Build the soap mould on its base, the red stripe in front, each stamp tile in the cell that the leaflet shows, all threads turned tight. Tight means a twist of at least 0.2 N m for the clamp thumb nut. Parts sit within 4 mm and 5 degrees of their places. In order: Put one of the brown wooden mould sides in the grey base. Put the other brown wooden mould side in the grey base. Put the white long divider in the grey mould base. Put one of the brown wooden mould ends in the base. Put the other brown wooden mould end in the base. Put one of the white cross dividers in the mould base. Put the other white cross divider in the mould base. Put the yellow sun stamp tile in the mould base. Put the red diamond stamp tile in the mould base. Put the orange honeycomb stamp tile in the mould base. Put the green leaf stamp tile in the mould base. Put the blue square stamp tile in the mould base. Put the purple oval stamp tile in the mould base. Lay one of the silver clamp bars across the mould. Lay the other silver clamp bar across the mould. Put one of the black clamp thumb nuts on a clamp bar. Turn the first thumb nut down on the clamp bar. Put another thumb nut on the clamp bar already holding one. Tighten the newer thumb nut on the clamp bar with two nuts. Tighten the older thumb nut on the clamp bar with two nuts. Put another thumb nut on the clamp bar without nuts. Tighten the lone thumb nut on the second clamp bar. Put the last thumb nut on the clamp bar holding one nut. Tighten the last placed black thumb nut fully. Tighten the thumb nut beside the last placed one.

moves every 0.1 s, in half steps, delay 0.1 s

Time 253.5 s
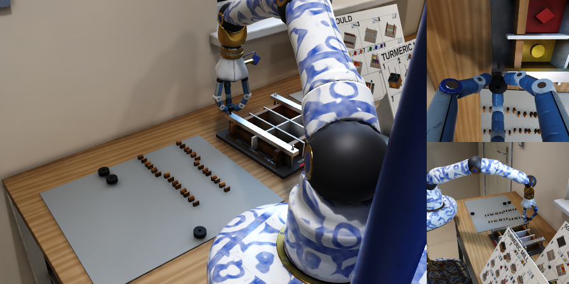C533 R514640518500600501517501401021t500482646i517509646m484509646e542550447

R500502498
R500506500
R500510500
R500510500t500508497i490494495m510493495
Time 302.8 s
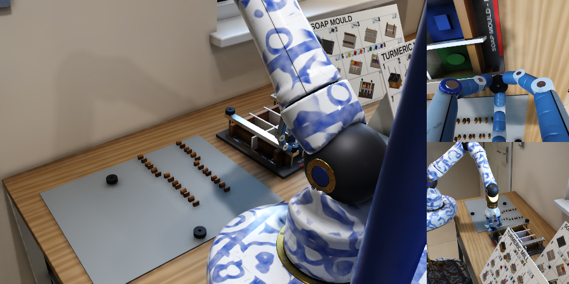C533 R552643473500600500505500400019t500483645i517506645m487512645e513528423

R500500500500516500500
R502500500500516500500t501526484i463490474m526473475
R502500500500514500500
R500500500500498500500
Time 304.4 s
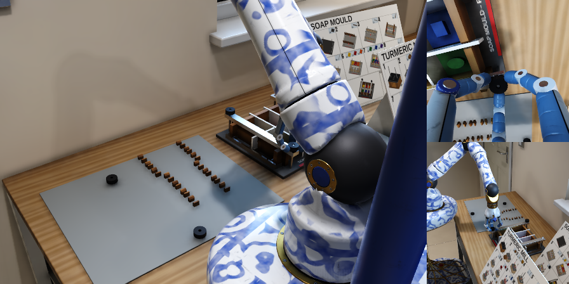C533 R552643473500600500495500400025t500480645i520508646m483512645e512529423

R500498500t500499500m499500500
R500484500t500498501i501501501m498500501
R500470500500498500500t500498501i502502501m498500501
R496462504500478500500t500497501i502503501m497500501
R489466511500454500500
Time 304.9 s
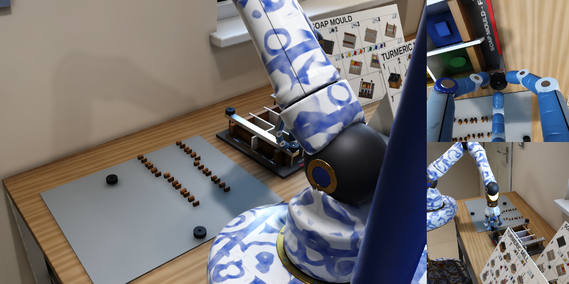C533 R552641473500600501495501400029t500478646i520510646m481512645e512527422

R486478519500426500500
R482492522498406500500
R480500526500396500500
R478500526500394500500
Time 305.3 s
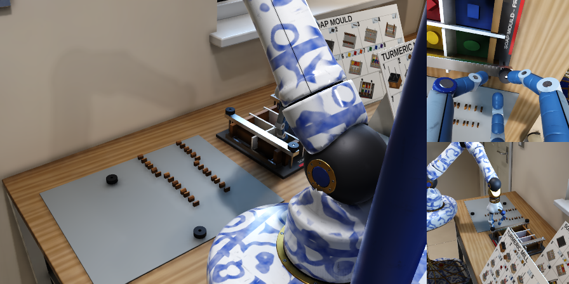C533 R550635476500600501534501406033t500475646i522512646m479512646e516524420

R478500526500394500500
R478500526500394500500
R478500526500392500500
R478500524500392500500
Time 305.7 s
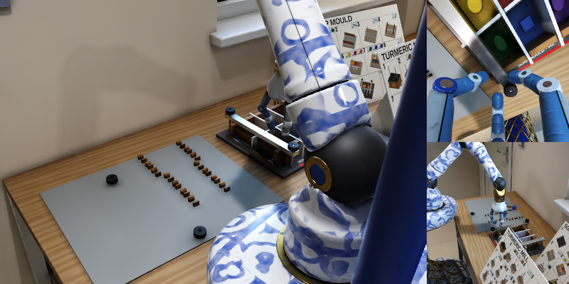C533 R544636482501600500594499466033t500475646i522512646m479512646e520523422

R478500524500394500500
R478500526500394502500
R478500526500394502500
R480500526500394500500
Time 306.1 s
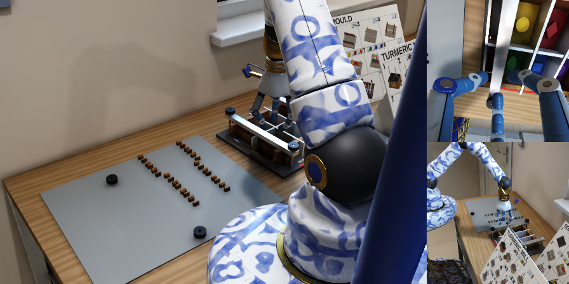C533 R540636487501600500591499542033t500475646i522512646m479512646e525523424

R478500526500394500500
R478500526500392500500
R478500524500392500500
R480500524500394500500
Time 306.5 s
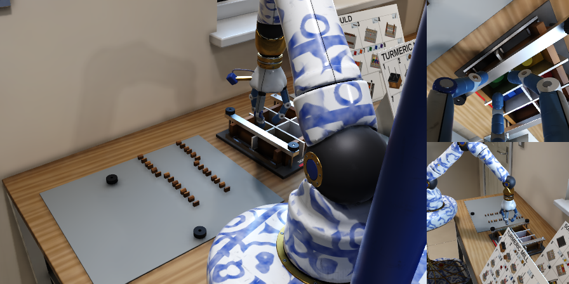C533 R536636492501600500544499590033t500475646i522512646m479512646e530524427

R478500526500394500500
R478500526500394500500
R478502524500394500500
R480502526500394500500
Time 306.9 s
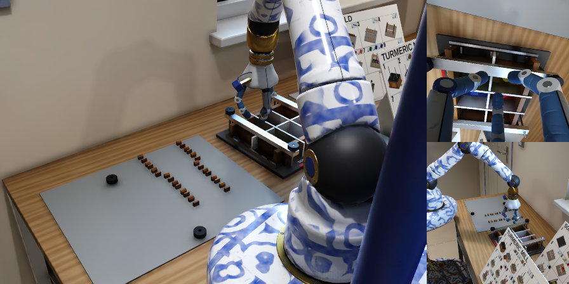C533 R531636498501600501459500591033t500475646i522512646m479512646e534527431

R478500526500392500500
R478500526500394500500
R478500526500394500500
R480500524500394500500
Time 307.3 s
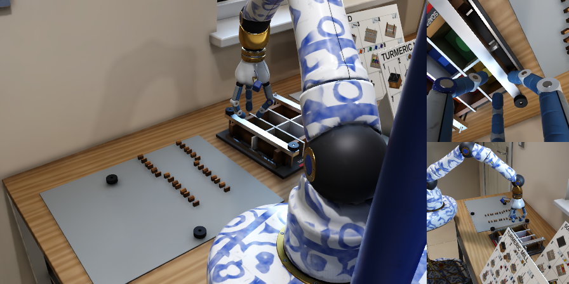C533 R527636503501600501410500544033t500475646i522512646m479512646e539531435

R478500526500392500500
R478500526500392500500
R478502526500394500500
R480500524500394500500
